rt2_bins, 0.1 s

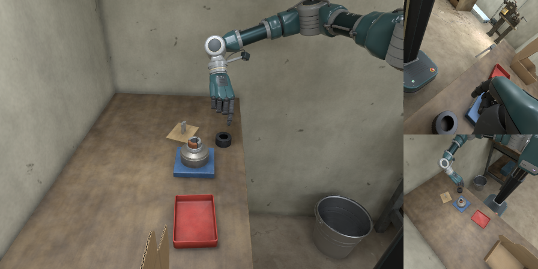R 451 -377 977, 0 0 -100, -22 98 0, 55, tips 15 -2 124, 15 94 126, 6 43 75, -10 40 66, -21 39 59. Base. Camera 521 442 1486, 1 -81 -59, -100 -2 1

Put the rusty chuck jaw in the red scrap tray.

0 132 133 136 128 126 118 147 128 131 128 128 125 128 128 128 128 128 128 128 128 128 128 128 128 128
